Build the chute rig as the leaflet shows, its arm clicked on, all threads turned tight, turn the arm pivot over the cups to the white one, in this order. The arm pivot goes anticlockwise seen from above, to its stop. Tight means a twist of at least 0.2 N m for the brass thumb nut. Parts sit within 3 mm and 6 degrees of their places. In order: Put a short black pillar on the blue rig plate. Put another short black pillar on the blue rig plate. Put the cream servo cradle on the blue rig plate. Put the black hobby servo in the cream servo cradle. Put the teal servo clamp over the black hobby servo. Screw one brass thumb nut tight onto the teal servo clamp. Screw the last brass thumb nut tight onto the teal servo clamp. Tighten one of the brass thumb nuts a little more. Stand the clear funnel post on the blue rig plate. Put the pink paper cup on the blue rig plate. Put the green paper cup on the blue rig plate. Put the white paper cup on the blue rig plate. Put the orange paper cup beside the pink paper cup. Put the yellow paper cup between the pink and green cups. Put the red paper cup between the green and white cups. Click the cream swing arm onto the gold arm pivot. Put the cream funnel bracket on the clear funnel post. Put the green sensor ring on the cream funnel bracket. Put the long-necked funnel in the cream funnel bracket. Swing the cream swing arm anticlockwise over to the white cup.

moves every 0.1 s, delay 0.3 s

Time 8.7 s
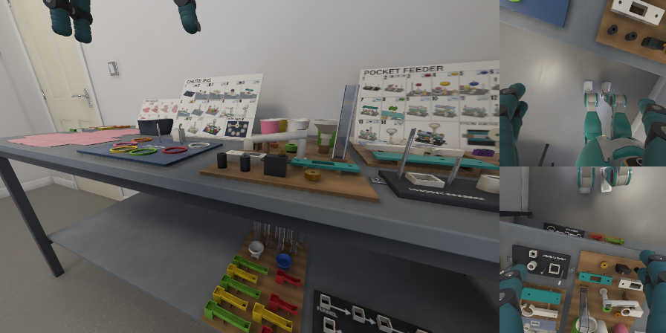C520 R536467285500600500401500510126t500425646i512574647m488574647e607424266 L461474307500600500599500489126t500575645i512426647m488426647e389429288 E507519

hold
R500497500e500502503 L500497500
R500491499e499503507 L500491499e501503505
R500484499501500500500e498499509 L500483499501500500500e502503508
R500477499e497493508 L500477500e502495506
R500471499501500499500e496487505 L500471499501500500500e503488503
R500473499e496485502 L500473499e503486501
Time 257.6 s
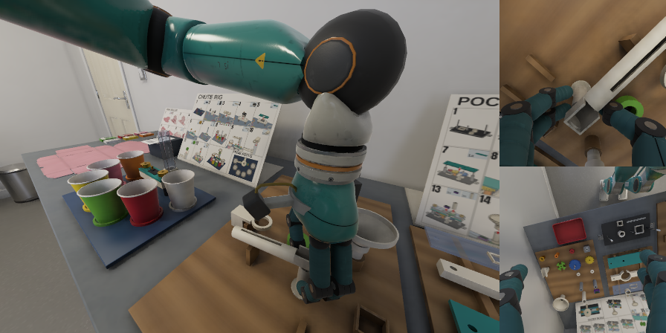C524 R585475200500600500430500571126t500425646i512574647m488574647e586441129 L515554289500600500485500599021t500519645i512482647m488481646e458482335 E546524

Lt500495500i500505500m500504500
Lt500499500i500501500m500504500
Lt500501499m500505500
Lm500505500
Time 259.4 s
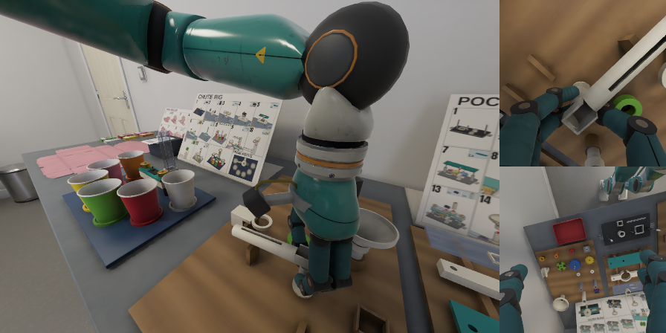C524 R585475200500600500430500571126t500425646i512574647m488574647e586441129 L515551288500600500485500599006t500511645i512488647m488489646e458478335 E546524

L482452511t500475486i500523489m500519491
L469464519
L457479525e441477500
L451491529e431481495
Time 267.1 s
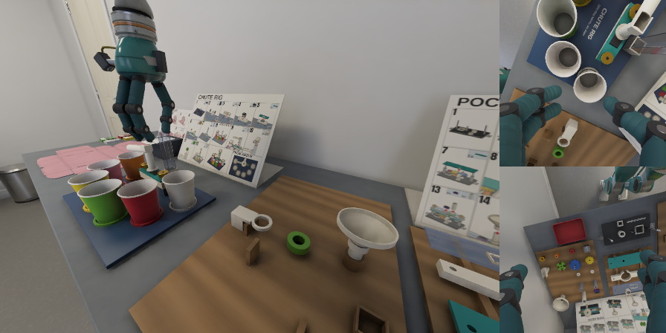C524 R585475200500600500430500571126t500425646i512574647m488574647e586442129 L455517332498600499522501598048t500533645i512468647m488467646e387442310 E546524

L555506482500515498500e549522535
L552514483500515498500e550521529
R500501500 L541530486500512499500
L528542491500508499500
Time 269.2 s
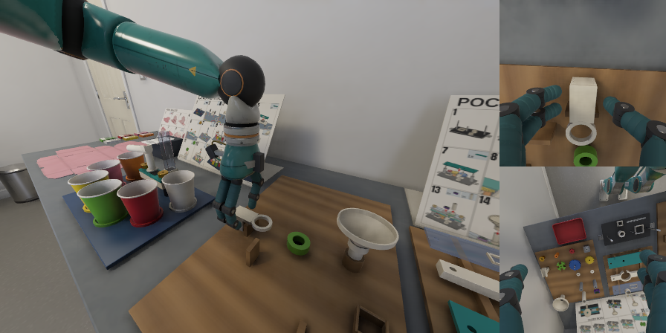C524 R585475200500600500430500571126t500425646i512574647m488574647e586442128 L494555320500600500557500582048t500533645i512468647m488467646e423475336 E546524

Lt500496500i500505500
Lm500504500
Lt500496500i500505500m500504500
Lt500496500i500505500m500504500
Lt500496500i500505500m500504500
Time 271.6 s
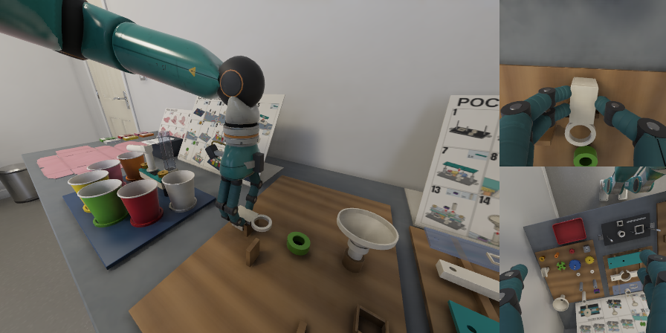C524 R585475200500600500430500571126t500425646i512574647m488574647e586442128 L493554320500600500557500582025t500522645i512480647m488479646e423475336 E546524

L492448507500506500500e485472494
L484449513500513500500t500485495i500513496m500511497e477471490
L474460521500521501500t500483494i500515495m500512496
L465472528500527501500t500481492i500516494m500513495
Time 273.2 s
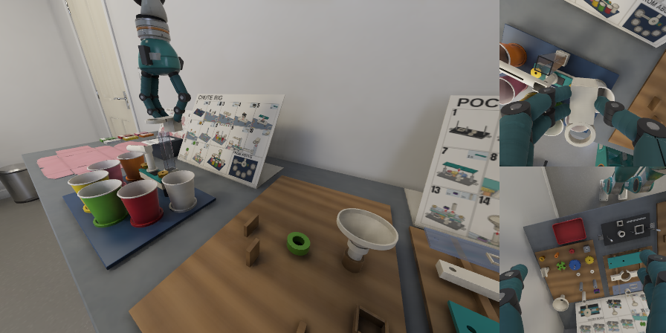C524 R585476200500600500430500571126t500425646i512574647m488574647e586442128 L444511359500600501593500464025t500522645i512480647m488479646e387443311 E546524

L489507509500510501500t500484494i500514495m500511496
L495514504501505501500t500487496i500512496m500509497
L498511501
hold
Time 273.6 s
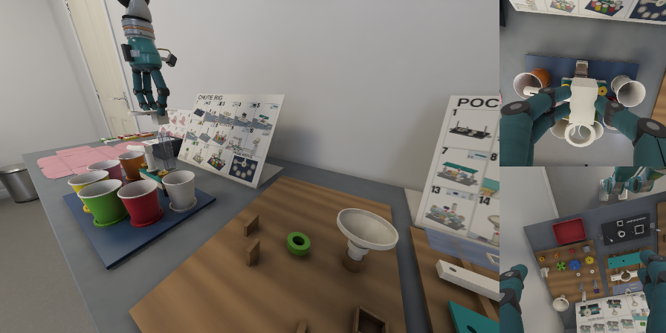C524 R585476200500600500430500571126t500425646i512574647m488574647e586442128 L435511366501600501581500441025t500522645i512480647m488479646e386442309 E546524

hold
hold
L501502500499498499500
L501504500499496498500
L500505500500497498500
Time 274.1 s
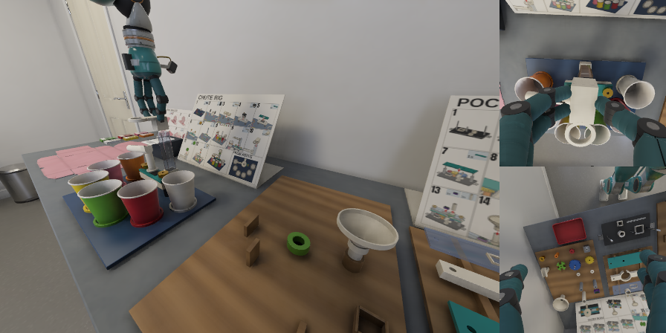C524 R585476200500600500430500571126t500425646i512574647m488574647e586442128 L435513366500600502580501440025t500522645i512480647m488479646e386442309 E546524

L500505500
L500505500
L500506500
L500506500
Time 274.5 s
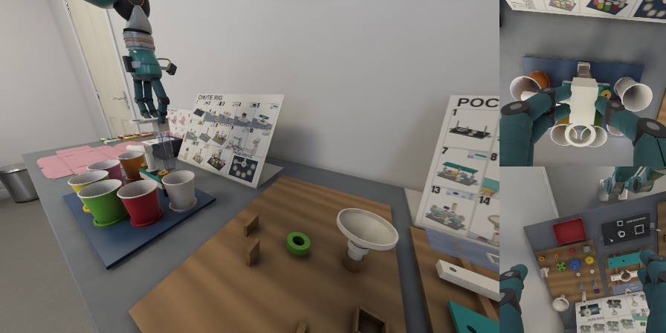C524 R585476200500600500430500571126t500425646i512574647m488574647e586442128 L435515366502600501582499443025t500522645i512480647m488479646e386442309 E546524

L500506500
L500505500
L500505500
L500506500
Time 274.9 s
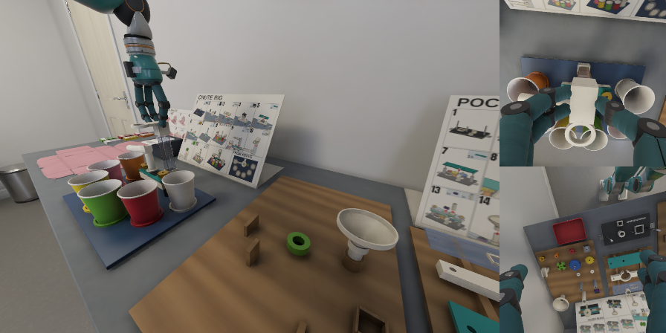C524 R585476200500600500430500571126t500425646i512574647m488574647e586442128 L435518366502600501582499443025t500522645i512480647m488479646e386442310 E546524

L500506500
L500506500
L500505499
L500505499
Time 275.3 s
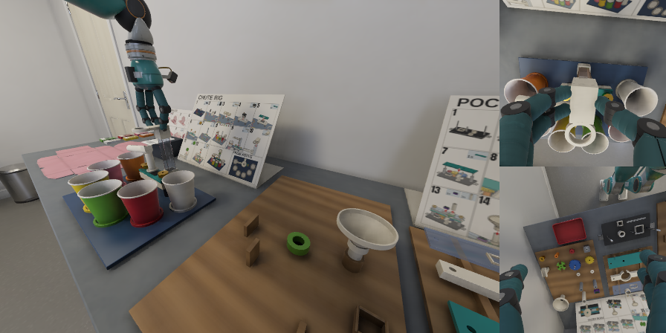C524 R585476200500600500430500571126t500425646i512574647m488574647e586442128 L435520366502600501582499443025t500522645i512480647m488479646e387443310 E546524

L500504500
hold
Lt500485494i500513495m500510497
Lt500483493i500515495m500512496
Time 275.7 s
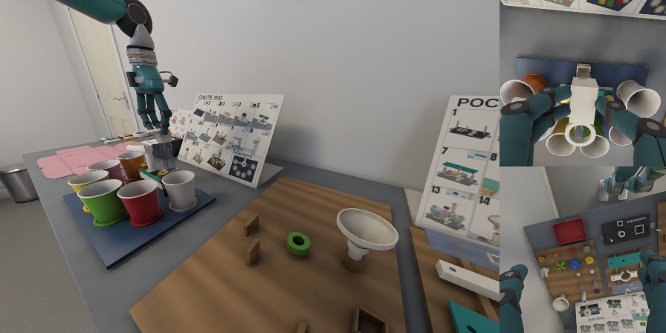C524 R585476200500600500430500571126t500425646i512574647m488574647e586442128 L435522366502600501582499443025t500522645i512480647m488479646e387443311 E546524

Lt500484494i500513496m500511497
L499500500t500494498i500506499m500504499
L499499500t500501500i500499500m500499500
L500499500t500502500i500498500m500498500
L500499500t500503500i500497500m500497500
L501490500t500504500i500496500m500496500
L502479499t500511500i500489500m500490500
L511478493500502500500t500511500i500487499m500489500
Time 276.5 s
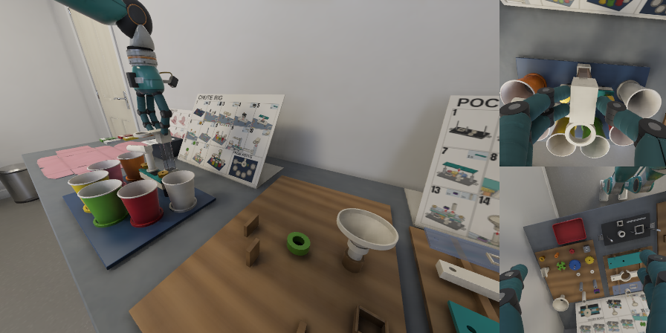C524 R585476200500600500430500571126t500425646i512574647m488574647e586442128 L435522366502600501582499443030t500524645i512478647m488477646e387443311 E546524

L522485485500504500500m500491500
L534493476499506500500i500494500
L543498469499508500500m500497500
L548500466500509500500
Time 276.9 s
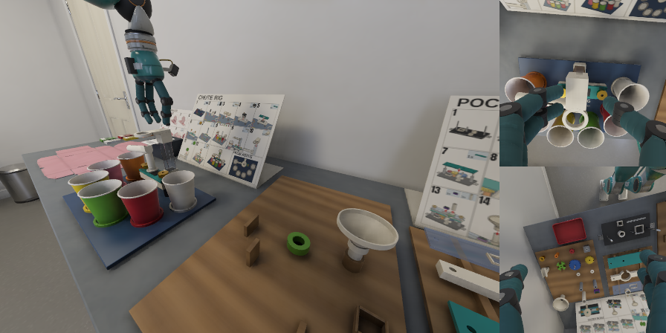C524 R585476200500600500430500571126t500425646i512574647m488574647e586442128 L440514363502600501581499441051t500535645i512467646m488467646e387442310 E546524

L550500465500509500500
L551500464499509500500
L551500464499510500500e529514526
L551500464500510500500
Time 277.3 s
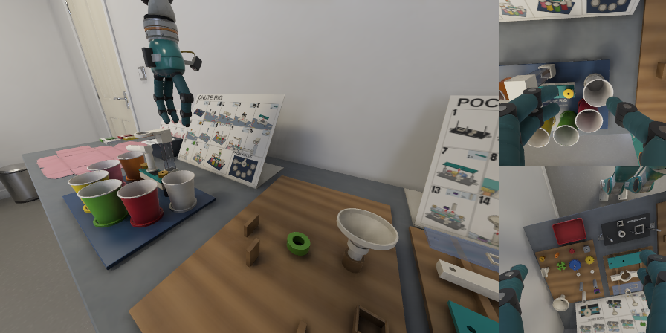C524 R585476200500600500430500571126t500425646i512574647m488574647e586442128 L460513348502600501572499431055t500536645i512464647m488465646e391446316 E546524

L551499464500509500500
L550501463499509500500
L550500464499510500500
L550500464499510500500e557511518
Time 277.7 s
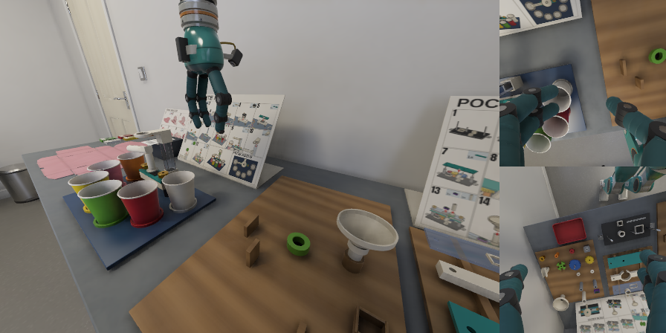C524 R585476200500600500430500571126t500425646i512574647m488574647e586442128 L482513332501600500561500421055t500536645i512464647m488464646e407453328 E546524

L550501464499509500500e560509513
L547511466500508500500e559513508
L543523469500508499500e554518503
L531539477500506499500e538524501
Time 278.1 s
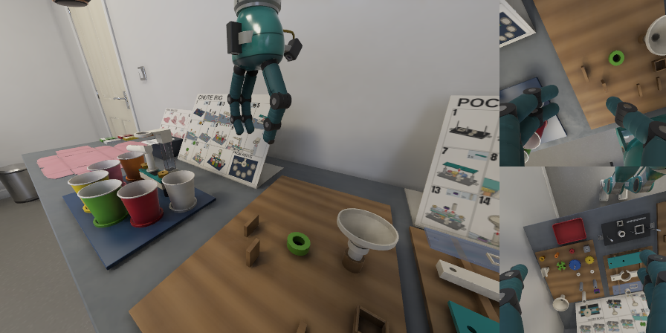C524 R585476200500600500430500571126t500425646i512574647m488574647e586442129 L504513315500600499549500413055t500536645i512464647m488464646e432459336 E546524

L516553487500503499500e521529500
L505558495
L500556499499501500500
L499544500
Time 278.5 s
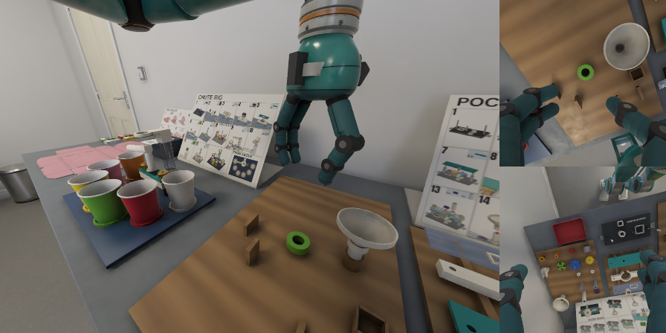C524 R585475200500600500430500571126t500425646i512574647m488574647e586442129 L518529305500600500541500409055t500536645i512464647m488464646e450468337 E546524

L499532500
L500517500501500499500
L500506500
hold
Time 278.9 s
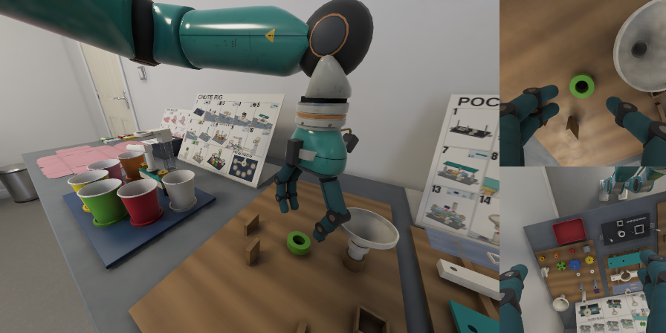C524 R585475200500600500430500571126t500425646i512574647m488574647e586441128 L519549305500600499540499409055t500536645i512464647m488464646e451479336 E546524

hold
L500509500
L500517500
L500519500
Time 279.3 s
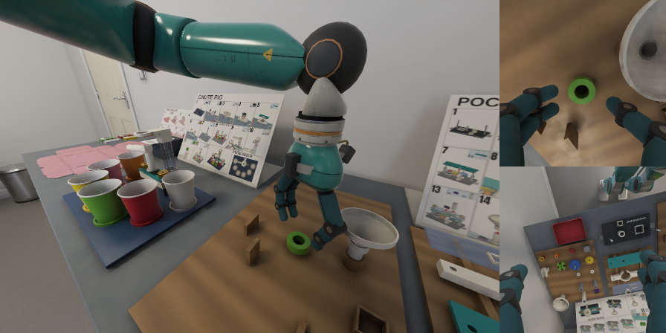C524 R585475200500600500430500571126t500425646i512574647m488574647e586442128 L519551305500600500540500409055t500536645i512464647m488464646e451480336 E546524

L500516500
L500509500
L500503500
hold
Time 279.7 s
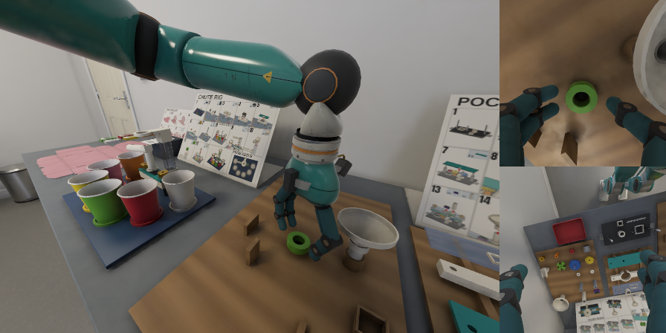C524 R585475200500600500430500571126t500425646i512574647m488574647e586442128 L519558305500600500540500409055t500536645i512464647m488464646e452485336 E546524

hold
Lt500496501i500504500m500504501
Li500505500
Lt500495500i500505500m500505500
Lt500495500i500505500m500505500
Lt500494500i500505500m500506500
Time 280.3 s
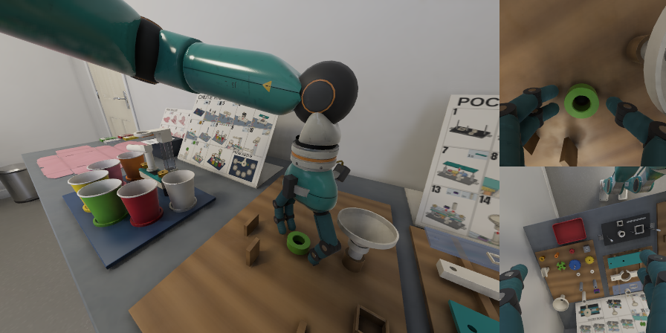C524 R585475200500600500430500571126t500425646i512574647m488574647e586442128 L519559305500600500541500409052t500535646i512465647m488466647e452485336 E546524

Lt500495500i500505500m500505500
Lt500494500i500506500m500505500
Lt500494500i500506500m500506500
Lt500497500i500506500
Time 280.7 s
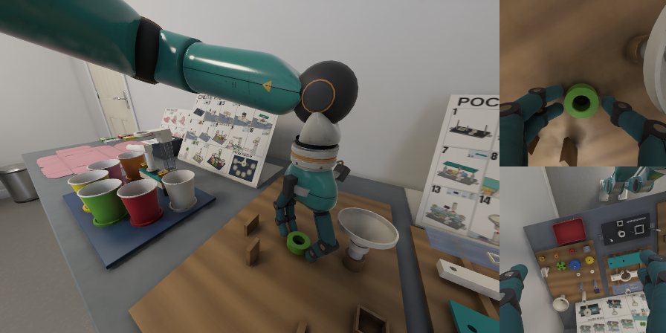C524 R585475200500600500430500571126t500425646i512574647m488574647e586442128 L519559305500600500541500409040t500529646i512471647m488472647e452485336 E546524

Lt500497499i500503499m500503499
Lt500491497i500506498m500506498
Lt500486495i500509497m500509497
Lt500485495i500510497
Li500511497m500510497
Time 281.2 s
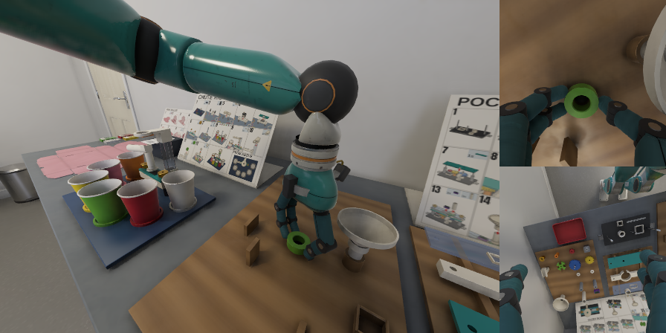C524 R585475200500600500430500571126t500425646i512574647m488574647e586442128 L519559305500600500541500409034t500526646i512475647m488475647e452485336 E546524

hold
hold
L500489500
L500476500
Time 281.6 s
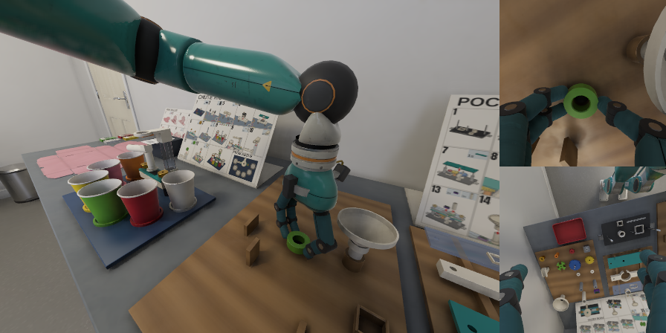C524 R585475200500600500430500571126t500425646i512574647m488574647e586442128 L519559305500600500541500409032t500524645i512475647m488476647e452485336 E546524

L498464501
L495456503
L486452509
L474454515
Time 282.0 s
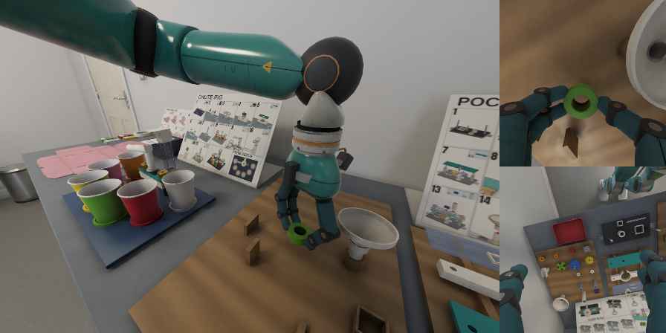C524 R585475200500600500430500571126t500425646i512574647m488574647e586442128 L518549305501600500541500409032t500524645i512475647m488476647e451480336 E546524

L461465522e453470500
L453477526e444473495
L450484528
L449487529
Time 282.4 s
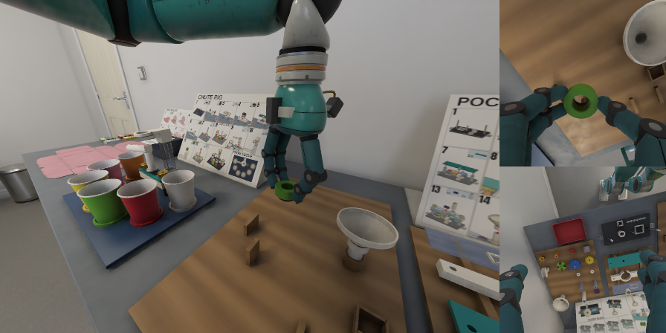C524 R585475200500600500430500571126t500425646i512574647m488574647e586442128 L507530311501600500540500408032t500524645i512475647m488476647e436467337 E546524

L449488529
L449487529501500501500
L449487529
L449488529
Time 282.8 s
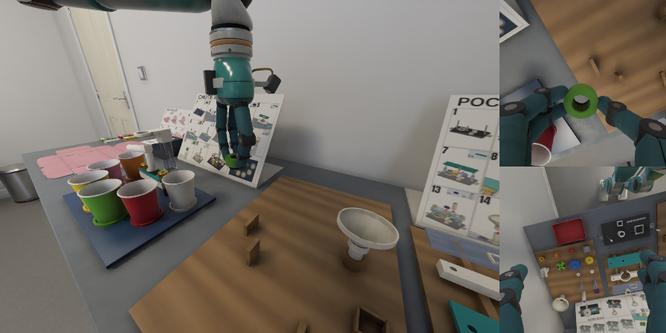C524 R585475200500600500430500571126t500425646i512574647m488574647e586442128 L485524324501600500540499409032t500524645i512475647m488476647e410457330 E546524

L449488529
L448488529
L448487529
L449487528501500501500e481486472
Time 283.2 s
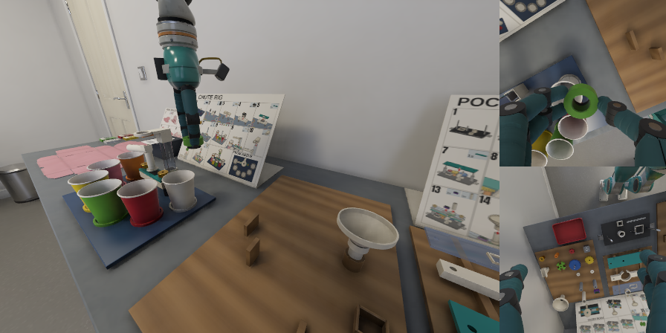C524 R585475200500600500430500571126t500425646i512574647m488574647e586442128 L462519337501600501541500409032t500524645i512475647m488476647e391446316 E546524

L453489526e485491478
L458490524e490494483
L466494519
L475499514
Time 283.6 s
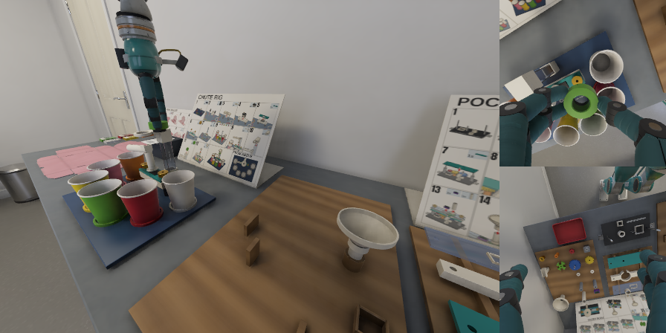C524 R585475200500600500430500571126t500425646i512574647m488574647e586441128 L440513350501600501541501409032t500524645i512475647m488476647e382439303 E546524

L485505509
L494513503
L499511500
hold
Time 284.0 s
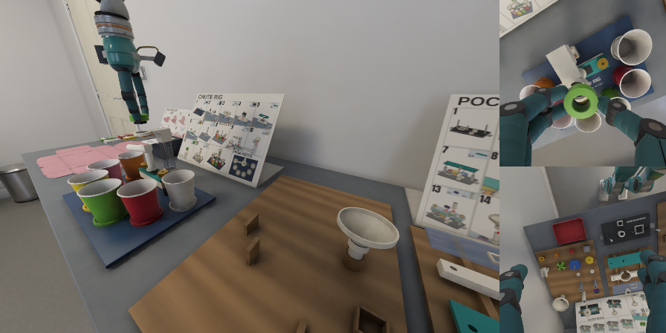C524 R585475200500600500430500571126t500425646i512574647m488574647e586441128 L429512356501600501541501409032t500524645i512475647m488476647e381437300 E546524

hold
hold
L500501500
L501503501
L501504501
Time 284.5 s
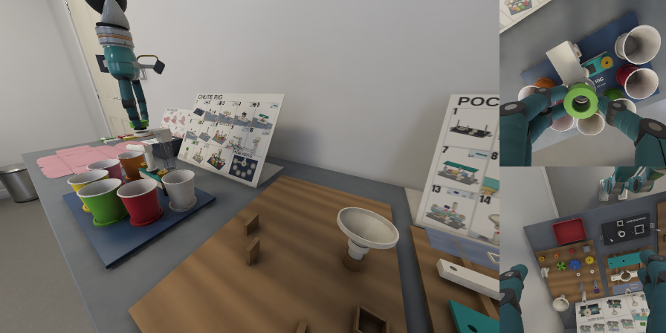C524 R585475200500600500430500571126t500425646i512574647m488574647e586441128 L428515356501600502541501409032t500524645i512475647m488476647e381438300 E546524

L500505500
L500506500
L500506500
L500505500
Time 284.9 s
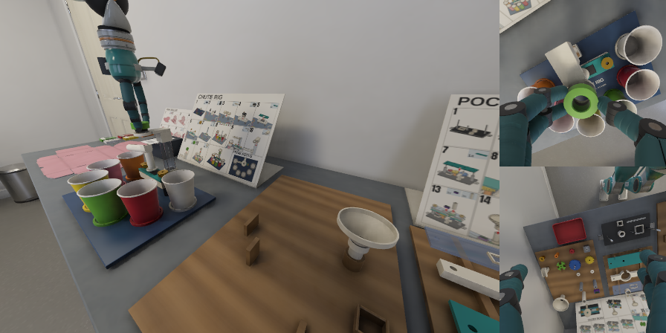C524 R585475200500600500430500571126t500425646i512574647m488574647e586441129 L429517357501600501541501409032t500524645i512475647m488476647e381438301 E546524

L500503500
hold
hold
L500500500t500492498i500506499m500506499
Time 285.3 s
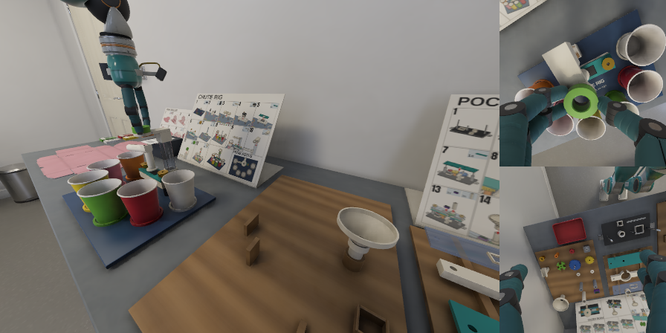C524 R585475200500600500430500571126t500425646i512574647m488574647e586441128 L429519357501600502541501409032t500524645i512475647m488476647e381438301 E546524

L500499500t500499500i500501500m500501500
Lt500501500i500499500m500499500
Lt500503500i500497500m500497500
Lt500503500i500496500m500496500
L500498500t500507500i500493500m500493500
L501489500t500515500i500486500m500486500
L503481499t500522500i500479500m500479500
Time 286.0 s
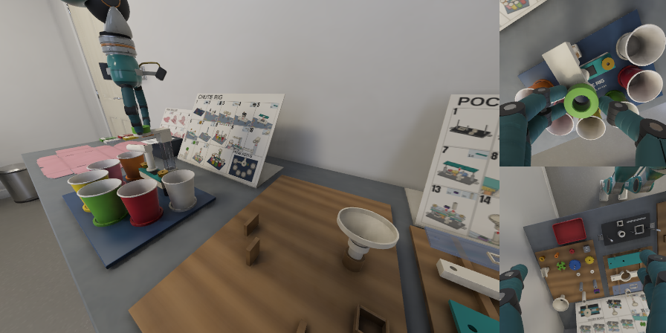C524 R585475200500600500430500571126t500425646i512574647m488574647e586441129 L429519357501600502541501409037t500527646i512473647m488473647e381438301 E546524

L511482494t500522500i500479500m500479500
L522489488
L535495482
L545499477i500497499
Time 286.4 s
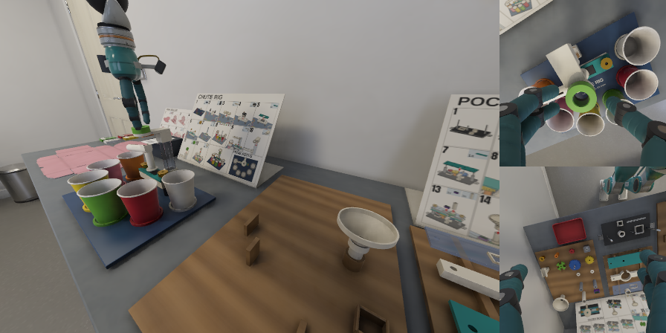C524 R585475200500600500430500571126t500425646i512574647m488574647e586441128 L430513356501600502541501409069t500544646i512457647m488458647e381437300 E546524

L550500474
L552500473
L553500472499500499500
L553500472
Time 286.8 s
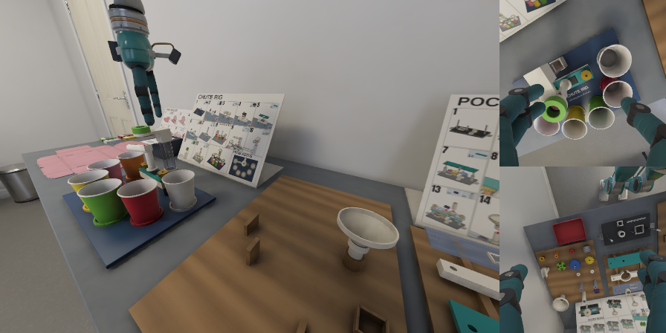C524 R585475200500600500430500571126t500425646i512574647m488574647e586441129 L446511347500600502541501409090t500554646i512447647m488447647e385440307 E546524

L553500472
L553500472e544519534
L553500472e550517531
L553500472e554515527
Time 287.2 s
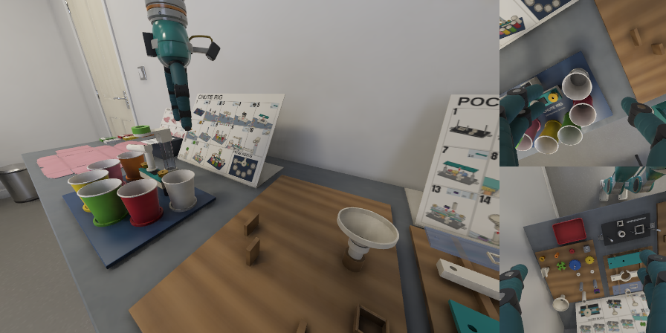C524 R585475200500600500430500571126t500425646i512574647m488574647e586441129 L469511334501600501540501409091t500555646i512446646m488447647e398449322 E546524

L553501472e558515522
L553500472499500499500e560513516
L553499471e561510510
L552501471e563508505
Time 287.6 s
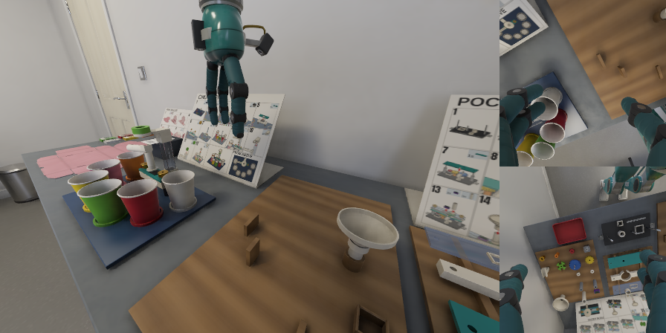C524 R585475200500600500430500571126t500425646i512574647m488574647e586442129 L493511322500600501540501408091t500555646i512446646m488447647e422456334 E546524

L553500472e562506499
L552503473e560506493
L549512474
L543525476
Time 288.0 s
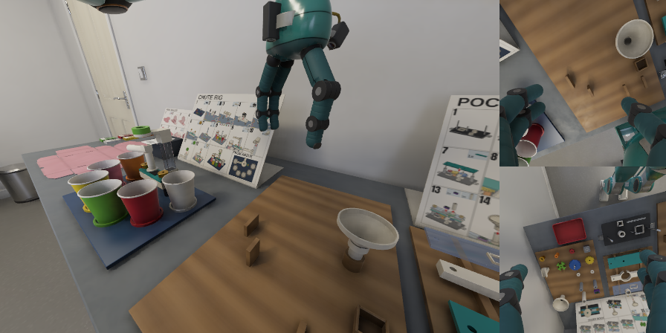C524 R585475200500600500430500571126t500425646i512574647m488574647e586442129 L516511309500600500540500408091t500555646i512446646m488447647e450460336 E546524

L529538484
L515545492
L505539497499500499500
L501527499
